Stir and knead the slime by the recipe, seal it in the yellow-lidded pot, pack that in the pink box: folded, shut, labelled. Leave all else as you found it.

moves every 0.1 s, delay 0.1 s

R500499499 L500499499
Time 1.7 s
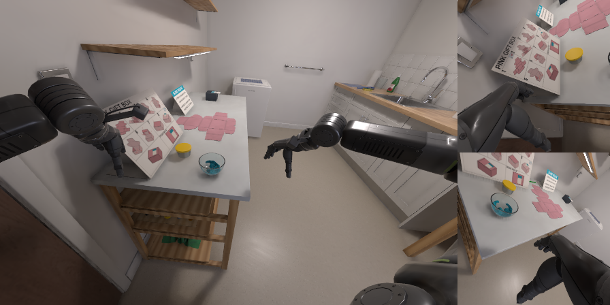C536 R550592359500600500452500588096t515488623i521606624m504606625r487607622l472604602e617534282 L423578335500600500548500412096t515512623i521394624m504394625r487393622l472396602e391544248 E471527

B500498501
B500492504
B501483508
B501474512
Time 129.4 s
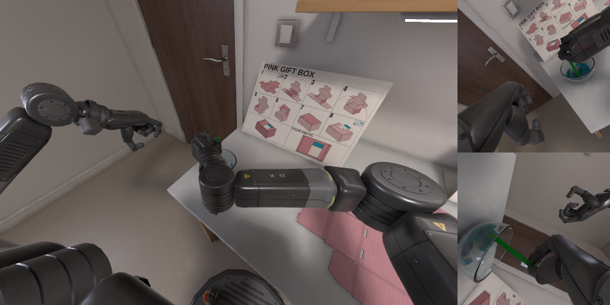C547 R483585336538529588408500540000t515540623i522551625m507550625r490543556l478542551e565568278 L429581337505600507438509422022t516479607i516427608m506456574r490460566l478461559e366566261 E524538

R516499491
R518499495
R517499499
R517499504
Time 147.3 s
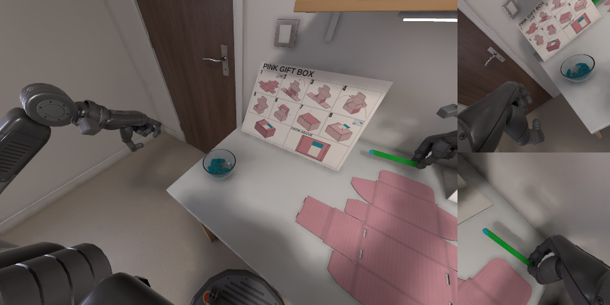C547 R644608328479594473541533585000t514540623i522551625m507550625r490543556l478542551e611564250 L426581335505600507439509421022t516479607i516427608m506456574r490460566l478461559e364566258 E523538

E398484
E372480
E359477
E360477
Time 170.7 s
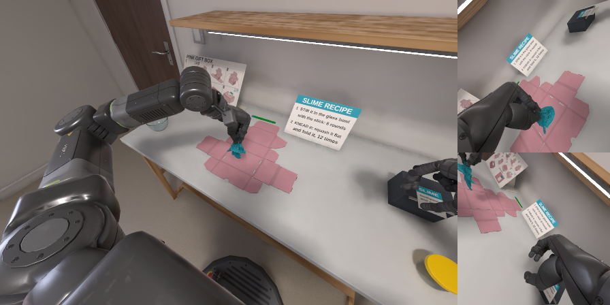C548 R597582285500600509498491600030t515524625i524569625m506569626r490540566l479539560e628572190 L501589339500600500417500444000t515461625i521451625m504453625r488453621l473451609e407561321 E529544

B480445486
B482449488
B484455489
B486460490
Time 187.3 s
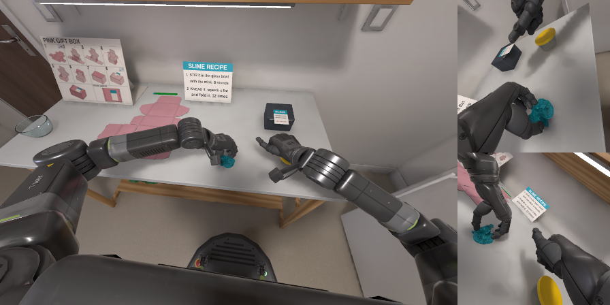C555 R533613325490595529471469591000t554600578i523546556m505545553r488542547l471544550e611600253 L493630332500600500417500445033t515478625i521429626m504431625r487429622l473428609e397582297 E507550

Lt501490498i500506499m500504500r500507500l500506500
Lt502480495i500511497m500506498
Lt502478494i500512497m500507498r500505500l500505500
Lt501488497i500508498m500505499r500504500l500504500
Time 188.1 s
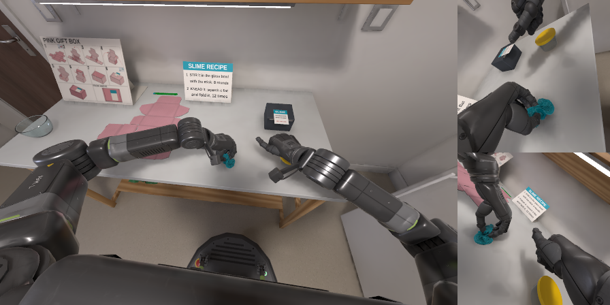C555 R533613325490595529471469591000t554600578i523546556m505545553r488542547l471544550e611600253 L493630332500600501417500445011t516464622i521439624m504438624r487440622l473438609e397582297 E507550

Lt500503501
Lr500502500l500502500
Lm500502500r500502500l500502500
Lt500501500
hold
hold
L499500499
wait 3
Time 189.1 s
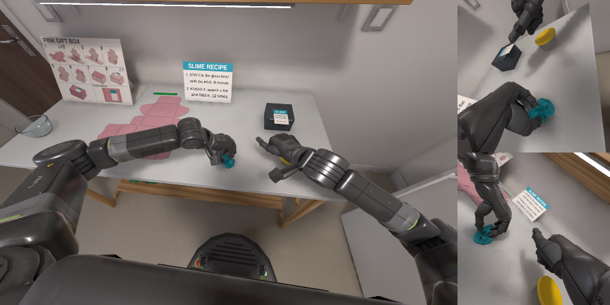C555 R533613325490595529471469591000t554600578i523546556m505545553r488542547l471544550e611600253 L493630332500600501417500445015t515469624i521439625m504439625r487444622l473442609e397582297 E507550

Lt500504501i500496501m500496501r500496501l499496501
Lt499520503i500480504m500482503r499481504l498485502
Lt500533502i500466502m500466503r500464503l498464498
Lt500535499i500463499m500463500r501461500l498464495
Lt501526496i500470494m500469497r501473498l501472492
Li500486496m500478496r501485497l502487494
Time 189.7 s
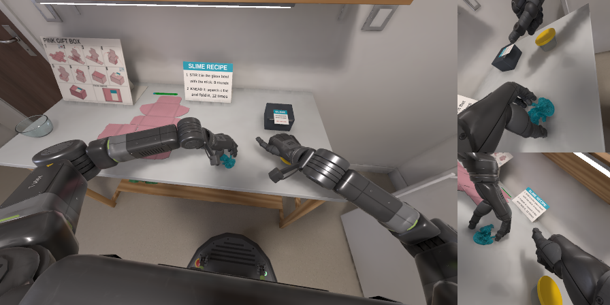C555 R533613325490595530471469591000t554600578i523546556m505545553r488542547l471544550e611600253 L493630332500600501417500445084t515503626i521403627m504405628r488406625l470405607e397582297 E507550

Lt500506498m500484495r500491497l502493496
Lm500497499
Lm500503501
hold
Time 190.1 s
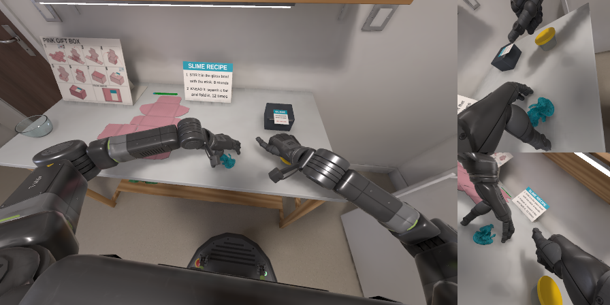C555 R533613325490595529471469591000t554600578i523546556m505545553r488542547l471544550e611600253 L493630332500600500417500445096t515512623i521394624m504389624r488394622l472397603e397582297 E507550

hold
hold
Lm500501500
L500499499
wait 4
L498488499
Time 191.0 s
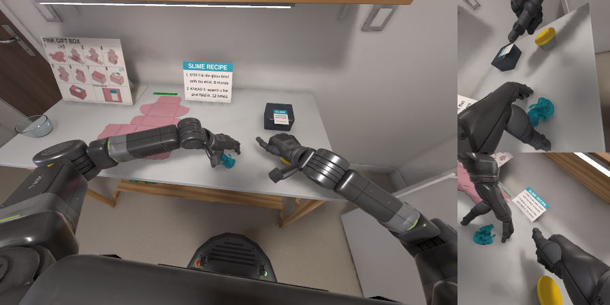C555 R533613325490595529471469591000t554600578i523546556m505545553r488542547l471544550e611600253 L493630332500600500417500445096t515512623i521394624m504394625r488393621l472397603e397582297 E507550

L495468499e495482504
R488502501 L484461500
R466509505 L467471499
R448515508e456524529 L451484499499501500500
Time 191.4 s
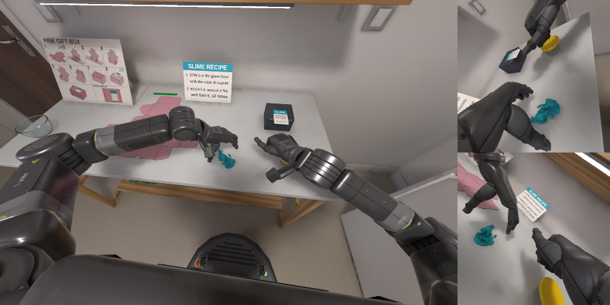C555 R527615326490595529471469591000t554600578i523546556m505545553r488542547l471544550e605603256 L486618332500600501417500445096t515512623i521394624m504394625r488393621l472397603e390575295 E507550

R441516510 L444489499
R442516510 L442491499
R444516509500499500500 L444491499
R446517508 L457492499
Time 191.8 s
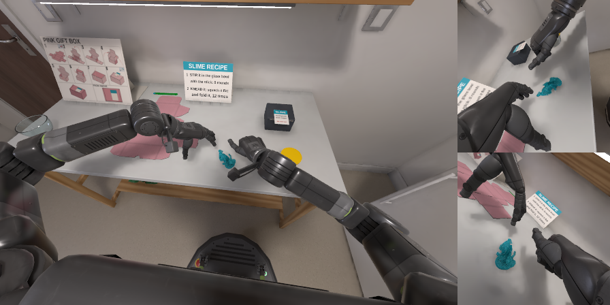C555 R504623331491595529471470591000t554600578i523546556m505545553r488542547l471544550e585612267 L463614332500600500416500446096t515512623i521394624m504394625r488393621l472397603e376567280 E507550

R448518508e453509514 L478495499
R460523506e465507506
R479529504e482508496
R494530500e495509490
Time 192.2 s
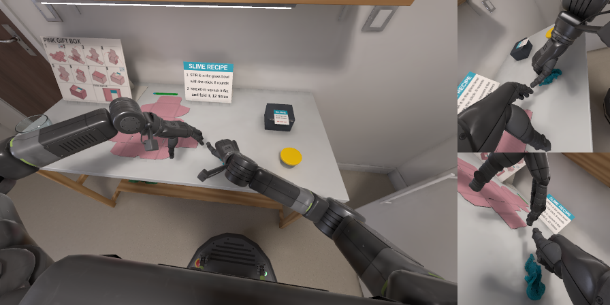C555 R487633333491595529470470591000t554600578i523546556m505545553r488542547l471544550e571616269 L458614332500600500416500446096t515512623i521394624m504394625r488393621l472397603e373565276 E507550

R500523499e500506492
R501515499 L501499499
R501514499
R502512499
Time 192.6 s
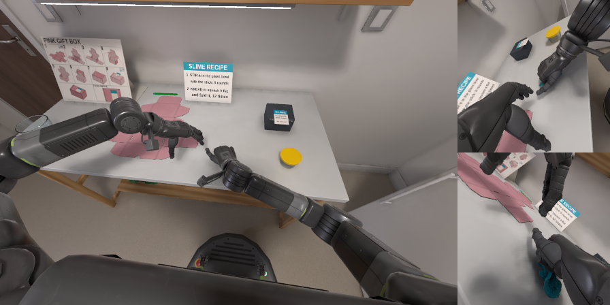C555 R486640334490595529470469590000t554600578i523546556m505545553r488542547l471544550e570618267 L458614332500600500416500446096t515512623i521394624m504394625r488393621l472397603e373566276 E507550

R503509499
R503507499
hold
R503495499
R504474499
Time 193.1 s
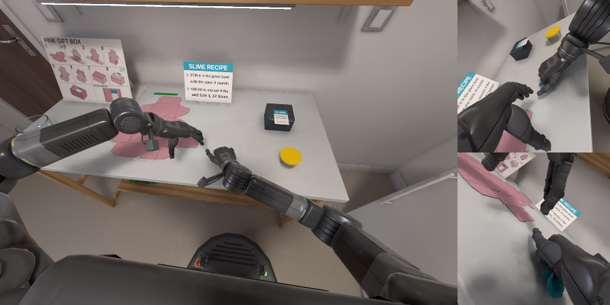C555 R486640334490595530470469590000t554600578i523546556m505545553r488542547l471544550e570618267 L458614332500600500416500446096t515512623i521394624m504394625r488393621l472397603e373566276 E507550

R511458498
R523456495e517487510
R536465492e530487504
R544470491e537487497
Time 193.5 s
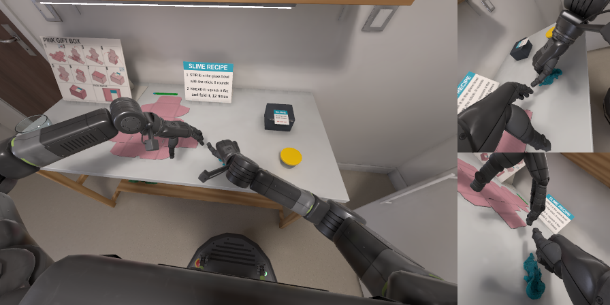C555 R493626332490595529470469590000t554600578i523546556m505545553r488542547l471544550e577614270 L458614332500600500416500446096t515512623i521394624m504394625r488393621l472397603e373566276 E507550

R548473490e540487492
R549473489e542484489
R539479491
R520489495
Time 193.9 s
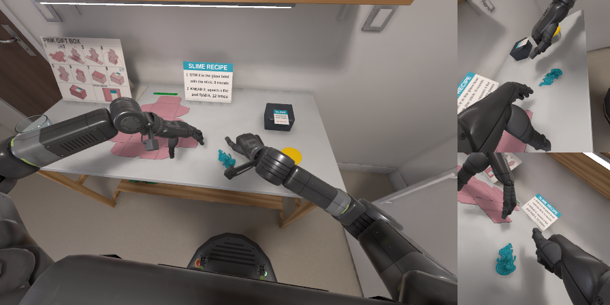C555 R512615328490595529470469590000t554600578i523546556m505545553r488542547l471544550e593608266 L457613332500600500416500446096t515512623i521394624m504394625r488393621l472397603e372565276 E507550

hold
hold
R500499500
hold
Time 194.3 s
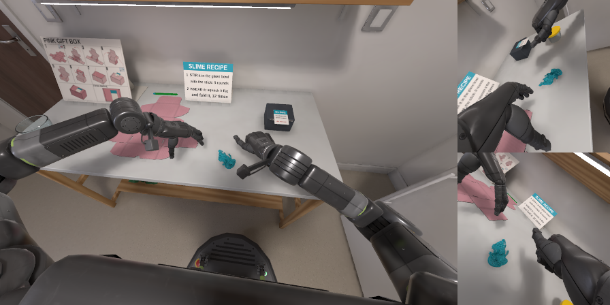C555 R514614328490595529470469590000t554600578i523546556m505545553r488542547l471544550e594607265 L457614332500600500416500446096t515512623i521394624m504394625r488393621l472397603e373566276 E507550

hold
R502499499 L502498499
hold
hold
hold
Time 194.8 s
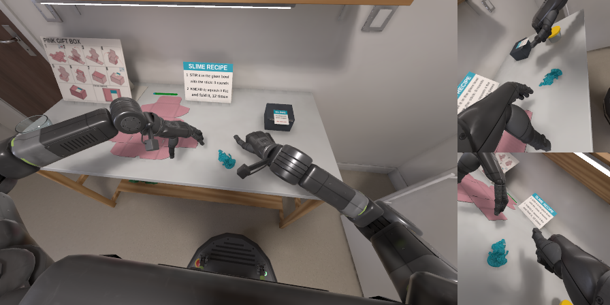C555 R515613328490595529470469590000t554600578i523546556m505545553r488542547l471544550e594607265 L458613332500600500416500446096t515512623i521394624m504394625r488393621l472397603e373566276 E507550

L501499500
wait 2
R518499499 L516501497500513500500
R535500497 L531503495500527500500
R545500497 L541504494500533501500
R542500497501500500500 L540504495500533500500e531510534
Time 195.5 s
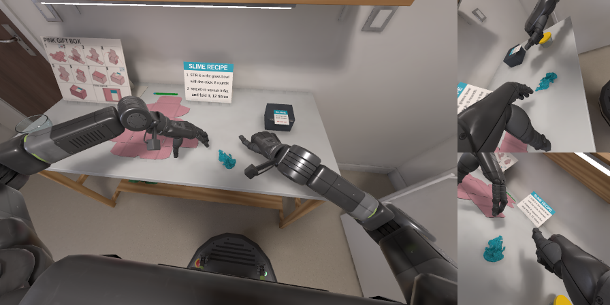C555 R524614327490595529470469590000t554600578i523546556m505545553r488542547l471544550e605604258 L466614331500600500405500468096t515512623i521394624m504394625r488393621l472397603e380569285 E507550

R526499497 L538504495500533500500e533509533
R509499498 L536505495500532500500e536509531
L531509495500528500500
L524515496500522499500
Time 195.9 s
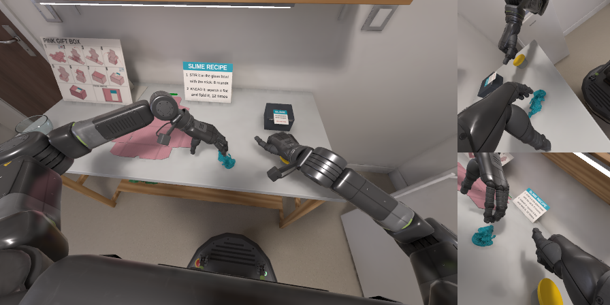C555 R532614327490595530470469590000t554600578i523546556m505545553r488542547l471544550e610601253 L481617329499600500401499513096t515512623i521394624m504394625r488393621l472397603e393573297 E507550

L514524497500513499500
L505528498
L500519499
hold
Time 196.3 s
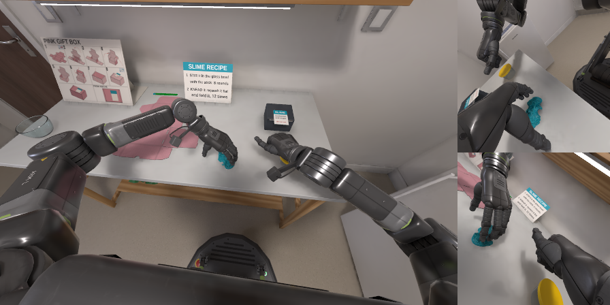C555 R532614327490595530470469590000t554600578i523546556m505545553r488542547l471544550e609601253 L486627328500600500404500529096t515512623i521394624m504394625r488393621l472397603e398579299 E507550

L500499499
L500499499
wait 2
L499499499
R499499499
L499499499
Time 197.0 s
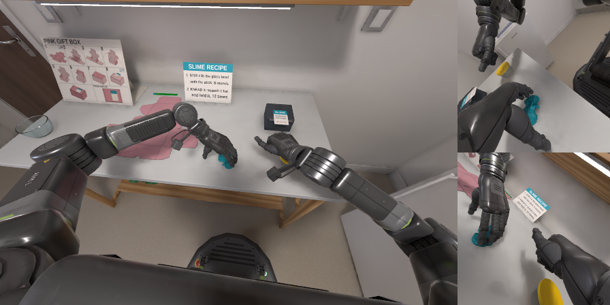C555 R532614327490595530470469590000t554600578i523546556m505545553r488542547l471544550e609601253 L486628328500600500404500529096t515512623i521394624m504394625r488393621l472397603e398579299 E507550

hold
hold
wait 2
L499504499t500490502i500510502m500505500r500505500l500504502
L499508499500501501500t500484502i500516502m500510500r500511500l500508504
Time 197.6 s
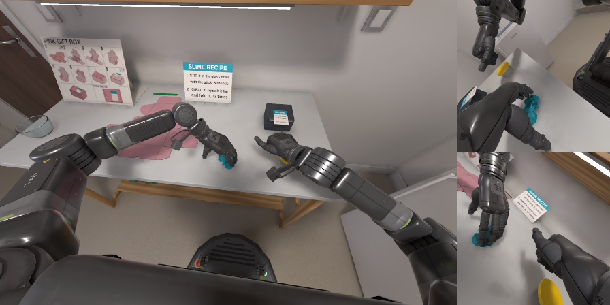C555 R532614327490595530470469590000t554600578i523546556m505545553r488542547l471544550e609601254 L486628328500600500404500529096t515511623i521396624m504395625r488394621l473398603e398579298 E507550

Lt500484501i500516501m500512500r500512500l500510505
L500502499t500488500i500512500m500512500r500512500l500511504
Lt500490500i500511500m500512500r500513500l500512502
Lt500487500i500512500m500512500r500513500l500511501
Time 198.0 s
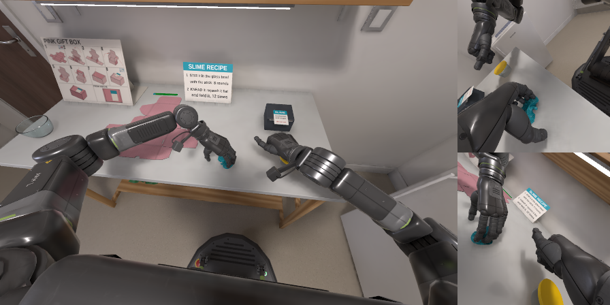C555 R532614327490595530470469590000t554600578i523546556m505545553r488542547l471544550e609601254 L486630328499600500404500530067t515493624i521414625m504408625r488410621l473413609e398580299 E507550

Lt500487500i500512500m500512500r500512500l499511500
Lt500489500i500512500m500512500r500512500l499510500
Lt500491500i500510500m500512500r500512500l500509500
Lt500498500i500505500m500512500r500510500l500504500
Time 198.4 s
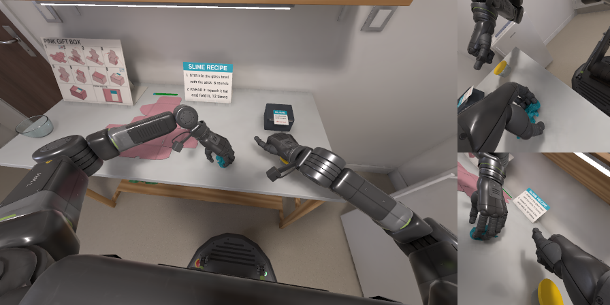C555 R532614327490595530470469590000t554600578i523546556m505545553r488542547l471544550e609601254 L486630328499600500404500530039t515479625i521428626m504422625r488425622l472426609e398580299 E507550

Lt500497500i500504500m500507500r500505500l500503500
Lt500497500m500505500r500503500
Lt500498500m500501500r500504500l500504500
Lt501489497i500507498m500504499r500506500l500505500
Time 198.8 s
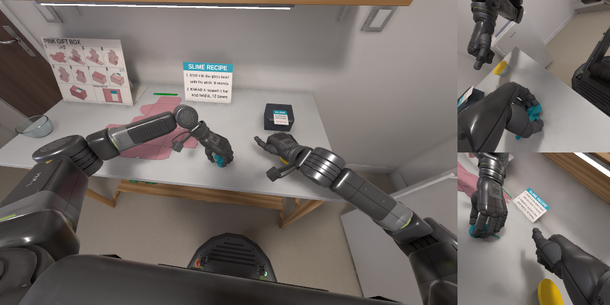C555 R532614327490595530470469590000t554600578i523546556m505545553r488542547l471544550e609601254 L485630328499600500404499530030t515475625i521432626m504428625r488431622l472429609e398580299 E507550

Lt500498500i500502500m500501500r500501500l500501500
Lt500501500i500499500m500503500r500498500l500498500
Lm500503500
Lm500503500
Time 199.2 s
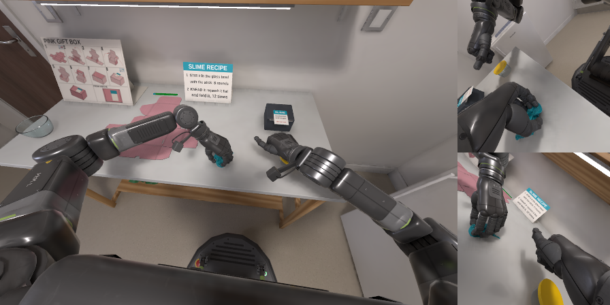C555 R532614327491595530470469590000t554600578i523546556m505545553r488542547l471544550e609601254 L485630328499600500404499530027t515474624i521433625m504430625r488432622l472430610e398580299 E507550

Li500498500m500503500
hold
Li500499500
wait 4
Lt500505500i500496500m500495499r500495500l500495500
Lt500510500i500490500m500488499r500490500l500489500
Lt500515500i500485500m500481499r500485500l500486500
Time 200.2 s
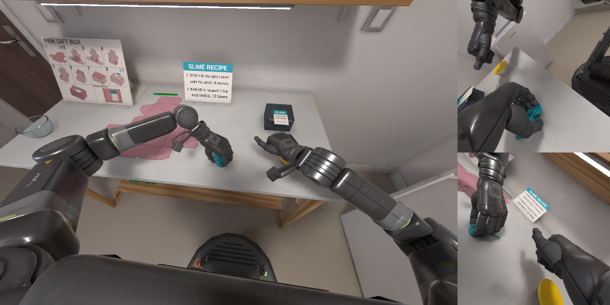C555 R532614327490595530470469590000t554600578i523546556m505545553r488542547l471544550e609601254 L485630328499600500404499530036t515479624i521428625m504428625r488427622l472425610e398580299 E507550

Lt500517500i500482500m500481500r500483500l501487500
Lt500518500i500482500m500483501r500483500l501487498
Lt500518500i500484500m500484500r500482500l500488496
Lt500517499i500483499m500482500r500483500l500489495
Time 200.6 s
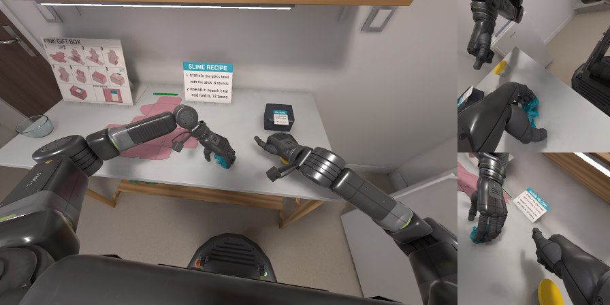C555 R532614327491595530470469590000t554600578i523546556m505545553r488542547l471544550e609601254 L485630328499600500404499530074t515497625i521409625m504408625r488409622l473409609e398580298 E507550

Lt500512498m500483499
Lm500486499r500493499l500493497
Ll499494497
Ll499494497
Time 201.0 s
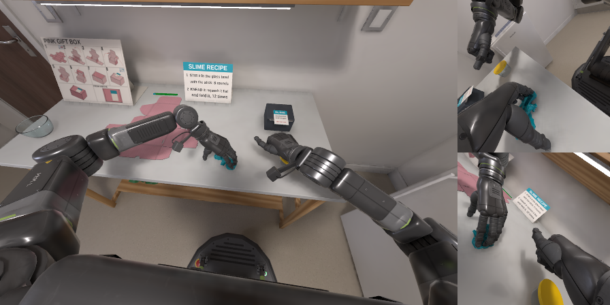C555 R532614327491595530470469590000t554600578i523546556m505545553r488542547l471544550e609601254 L485630328499600500404499530096t515512623i521394624m504388625r488393622l473401605e398580298 E507550

Lm501499500l498495497
Lm501501500
Lm500503500
Lm500505501
Lm500505501
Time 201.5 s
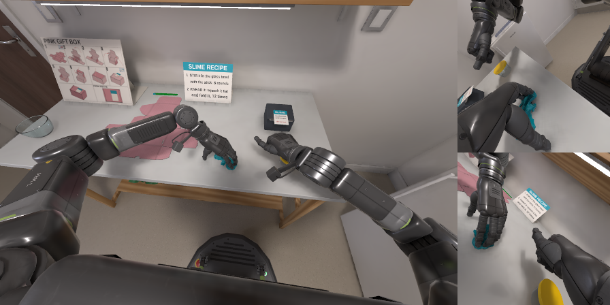C555 R532614327490595530470469590000t554600578i523546556m505545553r488542547l471544550e609601254 L485630328499600500404499530096t515512623i521394624m504390625r488393621l472399604e398580298 E507550

hold
Lm500502500
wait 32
L499491499
L496472500
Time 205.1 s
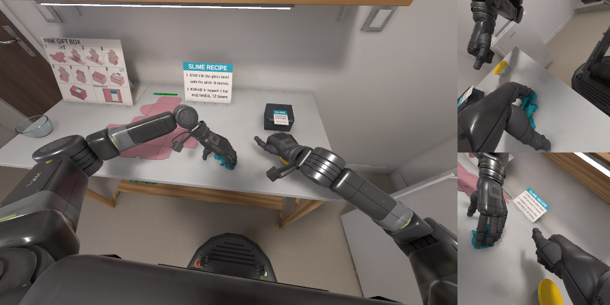C555 R532614327490595530470469590000t554600578i523546556m505545553r488542547l471544550e609601254 L485630328499600500404499530096t515512623i521394624m504393625r488393621l472398603e398579299 E507550

R491502500 L491461501501495499500
R471508504 L482469502501484499500e475482489
R452514508e457523527 L473483503500474500500
R442516509e450522529 L466491504499470500500l500498499
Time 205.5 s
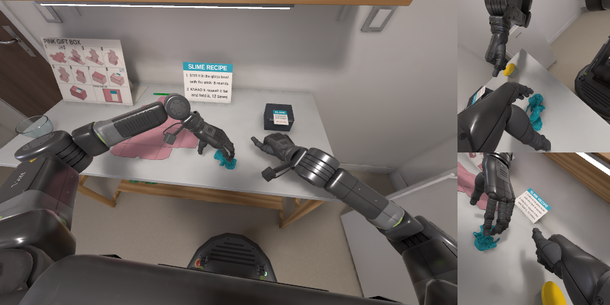C555 R527615327490595530470469590000t554600578i523546556m505545553r488542547l471544550e604604256 L481619329500600501402500520096t515512623i521394624m504394625r488393621l472398603e392574297 E507550

R441516509e448519525 L464492505500469499500
R444516509500501500500e448516520 L465494505500470500500
R445517509e449513517 L466493505500470500500
R447518508500500500500 L466493504500470500500
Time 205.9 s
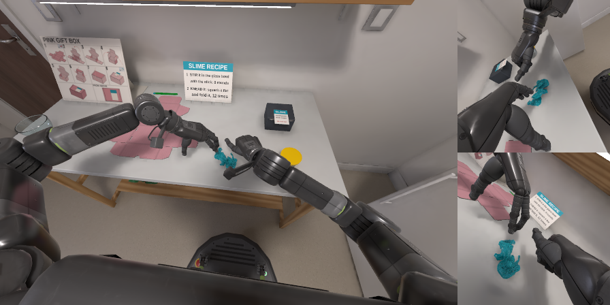C555 R501623332491595529471470591000t554600578i523546556m505545553r488542547l471544550e579614269 L466615332500600500404500471096t515512623i521394624m504394625r488393621l472396602e377567282 E507550

R457522506 L471494503500475500500
R475528503 L484496502501486500500
R491531501 L497498500501495500500
R500524500 L502499499
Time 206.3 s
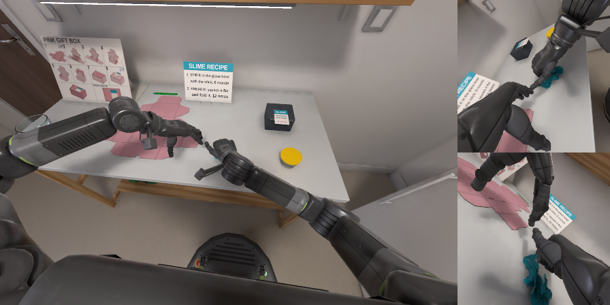C555 R486634335492595529471470591000t554600578i523546556m505545553r488542547l471544550e569617269 L456614333501600501416501445096t515512623i521394624m504394625r488393621l472396602e373565275 E507550

R502517499
R502514499
R501512499
hold
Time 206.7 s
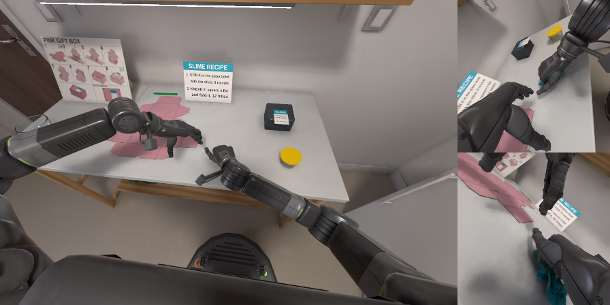C555 R485640335491595530471469590000t554600578i523546556m505544553r488542547l471544550e568619266 L456613333501600501416501445096t515512623i521394624m504394625r488393621l472396602e372565275 E507550

hold
hold
R502498499e503497503
R503478499e503492509
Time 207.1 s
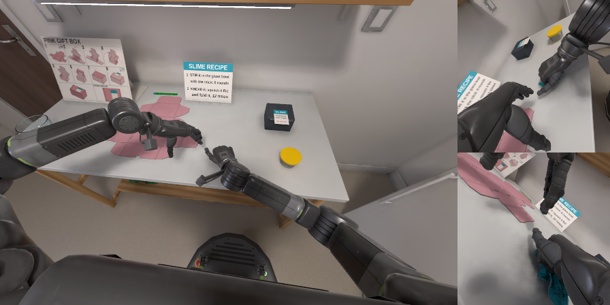C555 R485640335491595530470469590000t554600578i523546556m505545553r488542547l471544550e568618267 L456614333501600501416501445096t515512623i521394624m504394625r488393621l472396602e372565275 E507550

R509461498e506489513
R520455496
R533463492
R543469490
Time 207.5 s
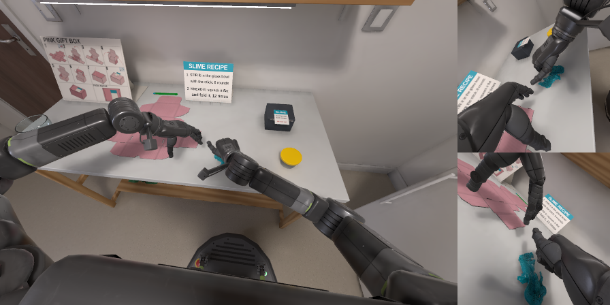C555 R493625333491595529471469591000t554600578i523546556m505545553r488542547l471544550e574614270 L456614333501600501416501445096t515512623i521394624m504394625r488393621l472396602e372565275 E507550

R548472489
R549474489e542485491
R542478491
R524487494
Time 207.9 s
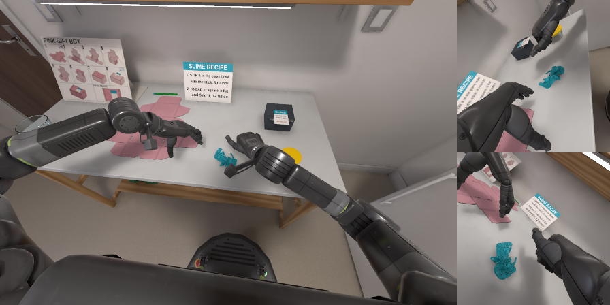C555 R511615329491595529471469590000t554600578i523546556m505545553r488542547l471544550e590609266 L456614333501600501416501445096t515512623i521394624m504394625r488393621l472396602e372565275 E507550

hold
hold
hold
hold
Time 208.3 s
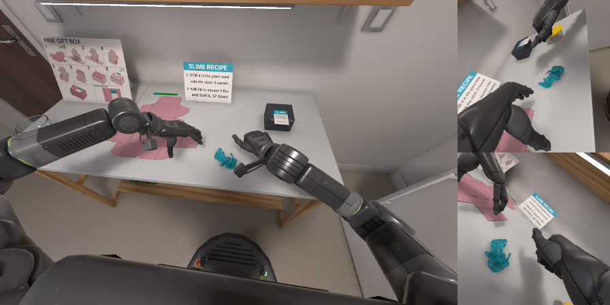C555 R513614329491595529471470591000t554600578i523546556m505545553r488542547l471544550e592609266 L456614333501600501416501445096t515512623i521394624m504394625r488393621l472396602e372565275 E507550

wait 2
R519499498 L518501497500514500500
R536499497 L534503494499527500500
R546500497 L543503493499533501500
R543500496500500501500 L543503493500533501500
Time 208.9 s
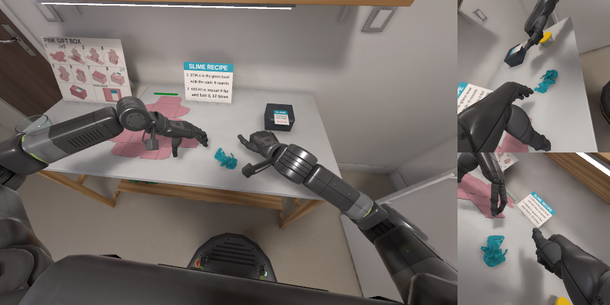C555 R523614328491595529471469591000t554600578i523546556m505545553r488542547l471544550e602606259 L465615332501600500406500467096t515512623i521394624m504394625r488393621l472396602e379568284 E507550

R527499497 L542504493500533500500
L539505493500532500500
L534509494500529500500
L526515495500523500500
